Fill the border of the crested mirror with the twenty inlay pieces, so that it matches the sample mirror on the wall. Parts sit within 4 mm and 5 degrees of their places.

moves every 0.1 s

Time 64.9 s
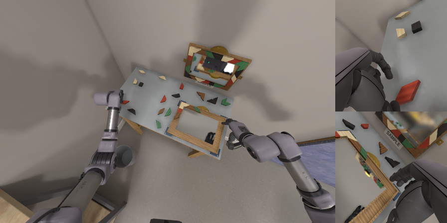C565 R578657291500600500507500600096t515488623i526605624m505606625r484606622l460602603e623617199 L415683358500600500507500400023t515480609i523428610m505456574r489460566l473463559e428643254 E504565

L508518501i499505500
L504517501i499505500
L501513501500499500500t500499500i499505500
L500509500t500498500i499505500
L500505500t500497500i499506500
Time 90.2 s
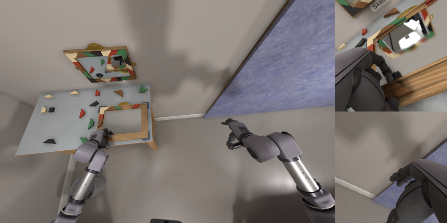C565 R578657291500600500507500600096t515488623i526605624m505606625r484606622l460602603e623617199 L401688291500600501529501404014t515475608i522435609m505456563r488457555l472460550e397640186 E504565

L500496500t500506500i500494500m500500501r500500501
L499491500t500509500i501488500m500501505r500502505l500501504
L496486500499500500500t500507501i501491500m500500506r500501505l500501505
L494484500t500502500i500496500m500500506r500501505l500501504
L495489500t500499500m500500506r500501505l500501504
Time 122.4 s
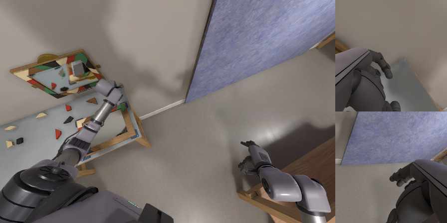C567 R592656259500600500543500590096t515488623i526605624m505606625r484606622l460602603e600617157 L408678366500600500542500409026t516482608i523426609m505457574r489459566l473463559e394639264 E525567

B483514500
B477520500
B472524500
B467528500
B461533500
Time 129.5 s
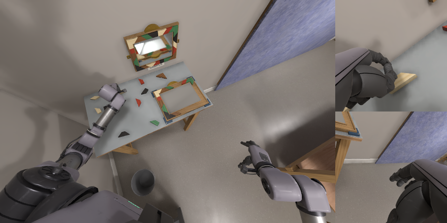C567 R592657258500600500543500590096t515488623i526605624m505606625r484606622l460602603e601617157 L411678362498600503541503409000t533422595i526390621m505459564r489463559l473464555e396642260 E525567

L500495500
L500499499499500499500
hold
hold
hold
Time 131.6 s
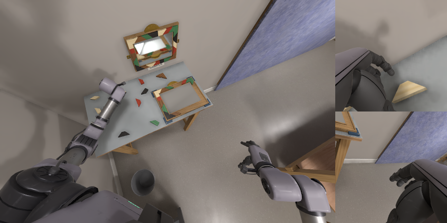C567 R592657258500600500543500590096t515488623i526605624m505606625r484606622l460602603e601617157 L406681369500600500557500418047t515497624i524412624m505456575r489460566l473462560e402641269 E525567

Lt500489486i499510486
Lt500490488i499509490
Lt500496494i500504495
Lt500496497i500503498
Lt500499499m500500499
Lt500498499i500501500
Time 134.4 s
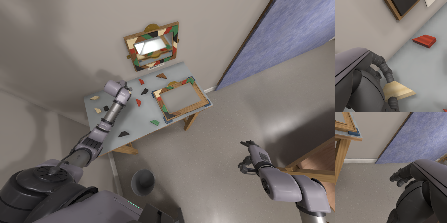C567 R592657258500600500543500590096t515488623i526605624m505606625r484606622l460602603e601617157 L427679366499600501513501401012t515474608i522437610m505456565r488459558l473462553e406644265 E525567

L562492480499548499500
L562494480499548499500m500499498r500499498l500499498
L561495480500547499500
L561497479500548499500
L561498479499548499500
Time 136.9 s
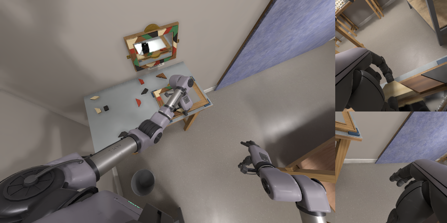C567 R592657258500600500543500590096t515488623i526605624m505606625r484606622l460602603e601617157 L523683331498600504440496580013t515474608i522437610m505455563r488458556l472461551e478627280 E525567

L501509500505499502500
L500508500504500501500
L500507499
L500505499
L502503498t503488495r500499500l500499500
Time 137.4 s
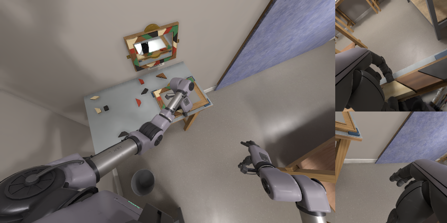C567 R592656258500600500543500590096t515488623i526605624m505606625r484606622l460602603e601617157 L524687331497600508440492579013t515474608i522437610m505455563r488458556l472461551e479628278 E525567

L502502497
hold
hold
L500502500494500498500t501494498i499506497
L499503501490500496500t499500500i500501500
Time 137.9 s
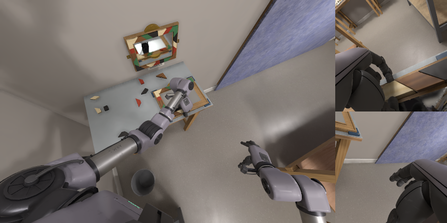C567 R592657258500600500543500590096t515488623i526605624m505606625r484606622l460602603e601617157 L524687330498600505440495580013t515474608i522437610m505455563r488457556l472460551e479628279 E525567

L499502501492499496500t500501500i500499500
hold
L500501499500500500500t500502500i500499500
L499500499i500499500
L499496500t501506500i501495500m500500501
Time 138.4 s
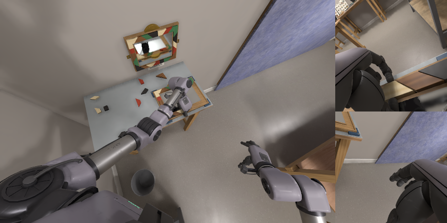C567 R592656258500600500543500590096t515488623i526605624m505606625r484606622l460602603e601617157 L524688330501600498439502580016t515476608i523435610m505455563r488457556l472460551e477626283 E525567

L500491501t501509500i501489499m500501505r500502504l500502504
L504486502501500500500t501507501i501491500m500502507r500501505l500501504
L507484503502500501500t500502500m500502508r500501505l500501504
L505489502t500498500i500499500m500500506r500501506l500501505
L502496501m500499504
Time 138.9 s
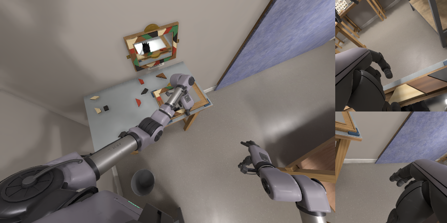C567 R592656258500600500543500590096t515488623i526605624m505606625r484606622l460602603e601617157 L526681331500600500439500580027t515483609i523425610m505457572r489459563l473462557e479625282 E525567

Lr500501504l500501503
Lm500500502
L498499499500498500500m500500501l500500501
L486498495500488500500
L472496490500477500500
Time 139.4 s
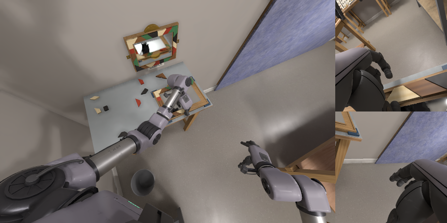C567 R592656259500600500543500590096t515488623i526605624m505606625r484606622l460602603e600617157 L522681330500600501431499572026t516481608i523425610m505456574r489460566l473462559e477629279 E525567

L459496485499469500500
L451494482499464500500
L444494479500462500500
L439494477500465500500
L436495476499472500500
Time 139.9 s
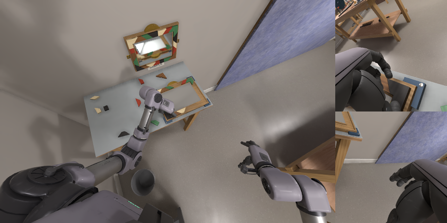C567 R592656258500600500543500590096t515488623i526605624m505606625r484606622l460602603e601617157 L498678321500600501403500523026t516481608i523425610m505456574r489460566l473462559e453650256 E525567

L436497476499481500500
L437499476499493500500
L438501475500505500500
L436502474500517500500
L437504474499528500500
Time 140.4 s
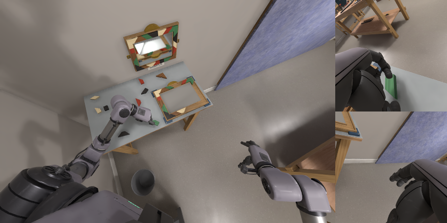C567 R592656258500600500543500590096t515488623i526605624m505606625r484606622l460602603e601617157 L461677307499600501403499523026t516481608i523425610m505456574r489460566l473462560e404648247 E525567

L438506475498538499500
L437508474498547499500
L440509475499549500500
L452507480499543500500
L467505486499531500500
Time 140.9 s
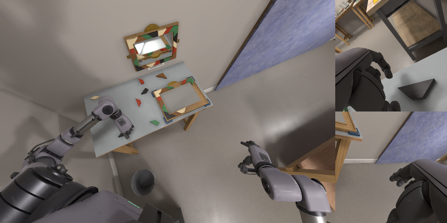C567 R592657258500600500543500590096t515488623i526605624m505606625r484606622l460602603e601617157 L434681296500600501442499581026t516481608i523425610m505456574r489460566l473462560e374628254 E525567

L483503494499516500500
hold
L500500500
hold
L498504498t500496500i500503500
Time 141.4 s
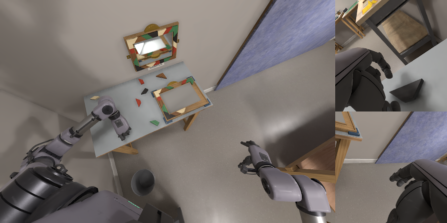C567 R592656258500600500543500590096t515488623i526605624m505606625r484606622l460602603e601617157 L430681294500600500454500589026t516481608i523425610m505456574r489460566l473462560e374627254 E525567

L495512496t500494500i500505500
L494517495t500495500
L495517496i500505500
L497515498t500499500i500505500
L499511500t500499500i500505500
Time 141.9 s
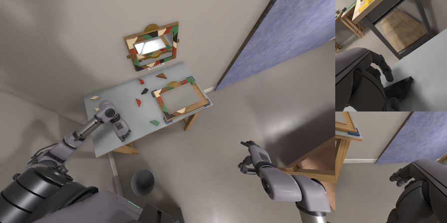C567 R592656258500600500543500590096t515488623i526605624m505606625r484606622l460602603e601617157 L427689292500600500454500589016t516476609i523433610m505456574r489460566l473462560e376630249 E525567

L501508500t500498500i500505500
L500504500t500497500i500505500
L500502500t500500499i500501499
Lt501496498i500505497m500500498r500500499l500500499
Lt501491496i499509495m500500497r500500497l500500497
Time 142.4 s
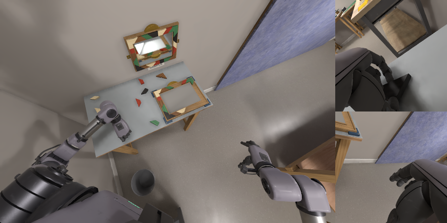C567 R592656258500600500543500590096t515488623i526605624m505606625r484606622l460602603e601617157 L427691292500600500454500589013t516475608i522436609m505456573r489460565l473462559e378633248 E525567

Lt501489496i499510495m500500497
Lt501488497i499511496m500500497r500500497
L500497500i499511495m500500497r500500497l500500498
L500490500m500500497l500500498
L504483504500498500500t502489496i499512494m500500497r500500497l500500498
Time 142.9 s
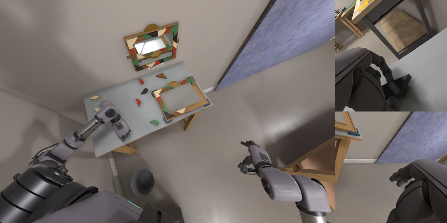C567 R592656258500600500543500590096t515488623i526605624m505606625r484606622l460602603e601617157 L427689292500600500454500589012t515473608i522436610m505456569r489460561l473462555e376631249 E525567

L513477513500492501500m500500497l500500498
L526476525500483500500m500500497r500499497l500499498
L540480538500474500500
L547486545500470499500m500500497r500499498l500499498
L552490548500467499500
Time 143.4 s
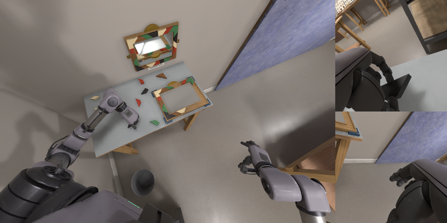C567 R592657258500600500543500590096t515488623i526605624m505606625r484606622l460602603e601617157 L445678310500600500423500564012t515473608i522436610m505456564r488458557l473461552e385636258 E525567

L552493549500466500500
L552496549500466500500m500499499r500499499l500499499
L551498548501467500500
L551500548502467500500
L551503548502467500500
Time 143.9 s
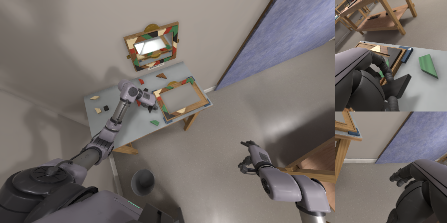C567 R592657258500600500543500590096t515488623i526605624m505606625r484606622l460602603e601617157 L473677335501600499400501508013t515473608i522436610m505455562r488457556l472460551e418647267 E525567

L551505548501467501500
L551507549501466501500
L551508549502466501500
L546509543502469501500
L538508535502475501500
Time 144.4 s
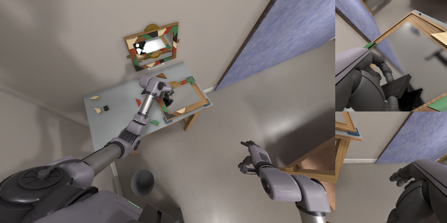C567 R592656258500600500543500590096t515488623i526605624m505606625r484606622l460602603e600617157 L498681359500600498413500451013t515473608i522436610m505455562r488457556l472460551e451644274 E525567

L527506525502482501500
L513503512502491501500
hold
hold
L500501500
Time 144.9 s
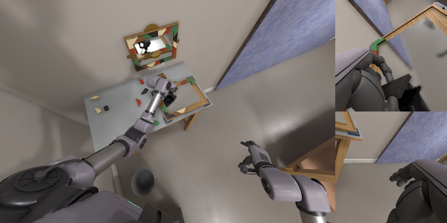C567 R592657258500600500543500590096t515488623i526605624m505606625r484606622l460602603e601617157 L503682364500600500419500441013t515473608i522436610m505455562r488457556l472460551e459641276 E525567

L501500500501500500500
L500500500
hold
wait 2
L500500501
hold
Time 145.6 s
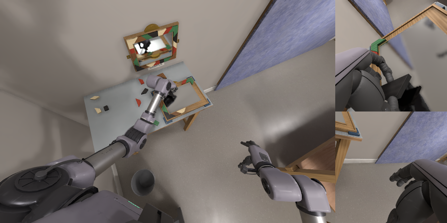C567 R592656258500600500543500590096t515488623i526605624m505606625r484606622l460602603e601617157 L503682364500600501419500441013t515473608i522436610m505455562r488457556l472460551e459641275 E525567

L500500501
hold
hold
B501499500
B505496500
L500500500 B514488500
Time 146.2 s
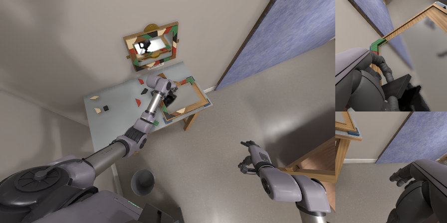C567 R592657258500600500543500590096t515488623i526605624m505606625r484606622l460602603e600617157 L503682364499600501419500441013t515473608i522436610m505455562r488457556l472460551e459641275 E525567

B525479500
B535470500
B542464500
B546461500
B547460500
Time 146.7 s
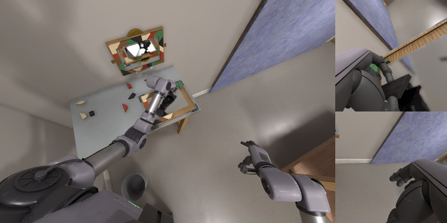C567 R592657258500600500543500590096t515488623i526605624m505606625r484606622l460602603e597617156 L503682364500600501419500441013t515473608i522437610m505455562r488457556l472460551e456641274 E525567

B545462500
B540466500
B532473499
B523481499
B512490500
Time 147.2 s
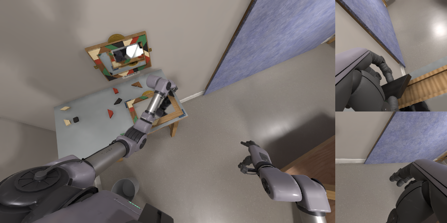C567 R592656259500600500543500590096t515488623i526605624m505606625r484606622l460602603e600617157 L504682365500600501419500441013t515473608i522436610m505455562r488457556l472460551e458641275 E525567

hold
hold
hold
hold
hold
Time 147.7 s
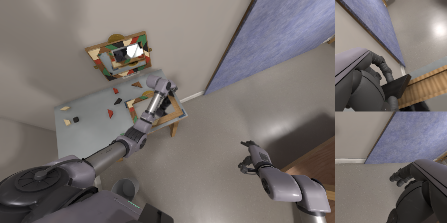C567 R592656258500600500543500590096t515488623i526605624m505606625r484606622l460602603e601617157 L503682364500600501419500441013t515473608i522437610m505455562r488457556l472460551e459641275 E525567

hold
L500501500500500499500
L500504498502499495500
L499508497504499492500
L498510497504499492500
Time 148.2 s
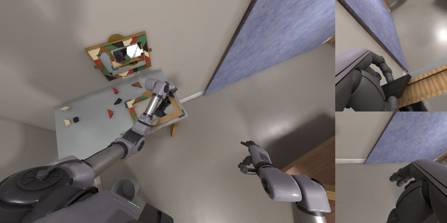C567 R592656258500600500543500590096t515488623i526605624m505606625r484606622l460602603e601617157 L503684364507600504420508441013t515473608i522437610m505455562r488457556l472460551e457643273 E525567

L499509499502499495500
L500507500501500497500
L501506500
L498505499500500500500
L497503499
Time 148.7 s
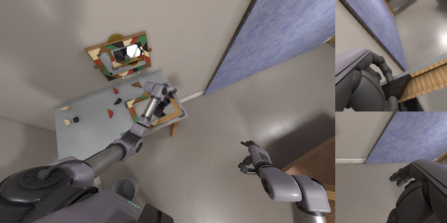C567 R592656258500600500543500590096t515488623i526605624m505606625r484606622l460602603e601617157 L503687364511599506421512440013t515473608i522436610m505455562r488457556l472460551e454644272 E525567

L497501499
hold
L499501500t503489497
hold
Lt503490497
L500501500498500504500t501495498i499506497
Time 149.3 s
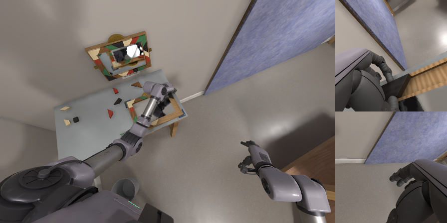C567 R592657258500600500543500590096t515488623i526605624m505606625r484606622l460602603e601617157 L503687364510599505421511440013t515473608i522436610m505455562r488457556l472460551e454644271 E525567

L501502501496500509500t499500500i500501500
L502502501496500508500t500501500i500499500
L501501501
L500501500500500501500t500502500i500499500
L500500500t500502500i500498500
